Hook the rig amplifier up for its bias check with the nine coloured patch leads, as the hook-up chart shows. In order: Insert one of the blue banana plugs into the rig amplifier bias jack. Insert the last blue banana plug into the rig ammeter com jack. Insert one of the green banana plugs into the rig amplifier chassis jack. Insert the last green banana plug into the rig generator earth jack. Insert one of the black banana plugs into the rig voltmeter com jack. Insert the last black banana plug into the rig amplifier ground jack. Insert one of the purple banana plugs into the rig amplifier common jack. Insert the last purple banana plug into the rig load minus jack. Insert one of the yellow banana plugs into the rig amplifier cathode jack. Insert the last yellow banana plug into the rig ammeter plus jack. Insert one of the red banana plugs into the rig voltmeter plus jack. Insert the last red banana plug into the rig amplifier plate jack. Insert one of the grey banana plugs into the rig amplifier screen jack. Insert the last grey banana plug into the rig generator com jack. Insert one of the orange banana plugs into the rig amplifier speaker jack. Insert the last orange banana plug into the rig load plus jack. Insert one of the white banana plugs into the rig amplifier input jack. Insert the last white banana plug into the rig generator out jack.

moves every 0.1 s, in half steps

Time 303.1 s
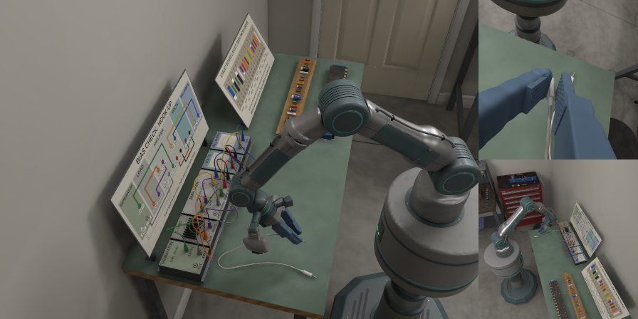C548 R529805445561577481476496403010e555685460

R441470539516508536500
R440470542514510536500
R438472544514510536500
R438472544514510536500
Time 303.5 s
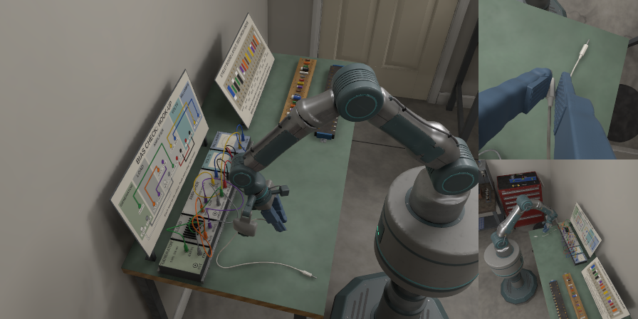C548 R518800452542590485471498404010e562677463

R436472544516512538500
R434470545514512538500
R432470547514510538500
R430470547512510537500
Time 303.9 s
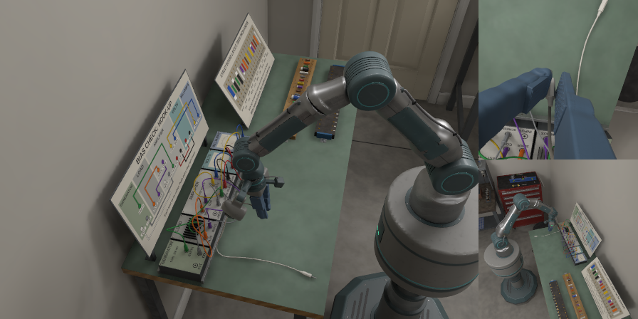C548 R502794462513599493463499407010e568671465

R427474550512512537500
R423476550512512539500
R417480549512512539500
R412484548510512539500
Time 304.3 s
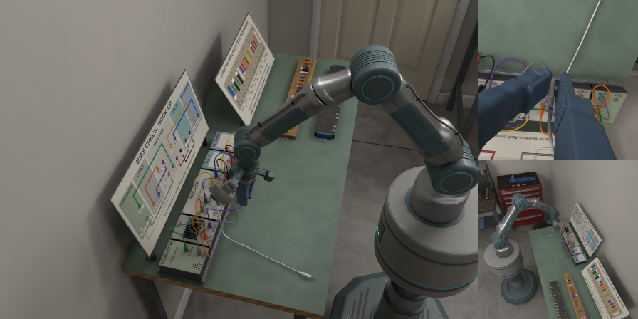C548 R488790470491600500457496410010e571669467

R406492549508510539500
R402498549508510539500
R404520547506510538500
R413542540505508532500
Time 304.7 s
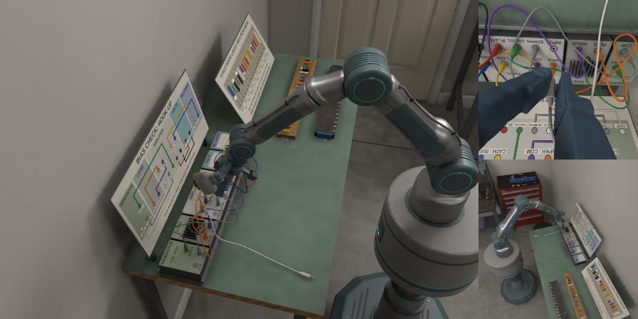C548 R467790481464593507452488413010e566673470

R443568527501504522500
R476578512500502514500
R498576502501502506500
R504564499
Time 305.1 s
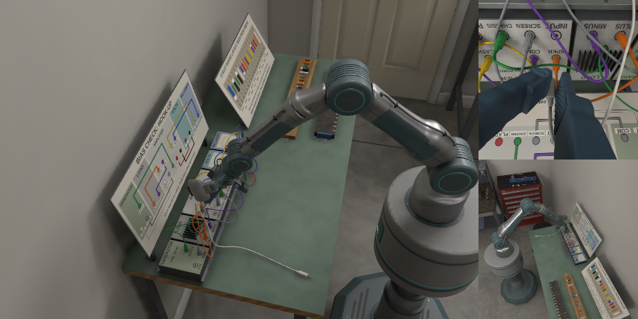C548 R459805485454588509451483414010e558682472

R509554495
R517546491
R528524484
R531502481
